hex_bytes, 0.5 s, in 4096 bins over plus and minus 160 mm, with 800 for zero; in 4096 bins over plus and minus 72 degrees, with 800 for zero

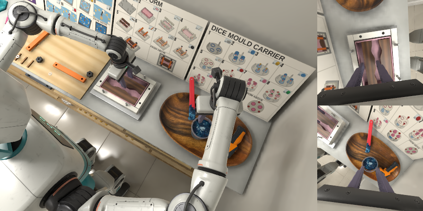R 178 750 211, 0 100 0, 100 0 -2, 45. L -144 903 437, 1 100 0, -50 0 -86, 46. Base. Camera 962, 0 94 33, 100 0 0

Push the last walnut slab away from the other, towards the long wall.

800800800800800800A677FB6F97C87FB7F47FE4A4800800800
